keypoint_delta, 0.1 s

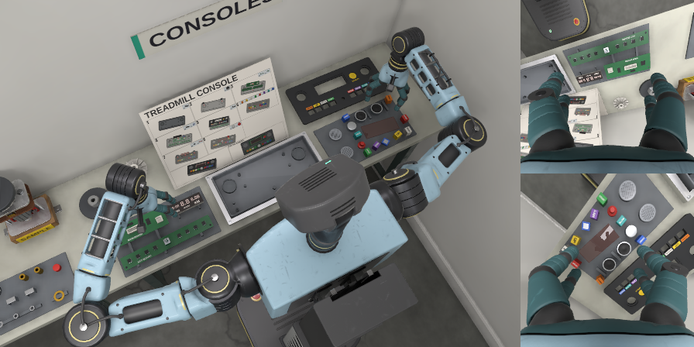R 387 1277 785, -9 97 -24, -93 0 36, 78, tips 19 -46 131, 19 48 131, -19 49 131, -19 -49 131. L -294 1178 381, 0 100 0, -98 0 -19, 112, tips 19 66 131, 19 -66 131, -19 -66 131, -19 66 131. Base. Camera 1435, 0 92 38, 100 0 0

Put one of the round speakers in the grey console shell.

R511525516451497487505497510t500511500i500489500m500489500r500511500 L500500500 B500500500
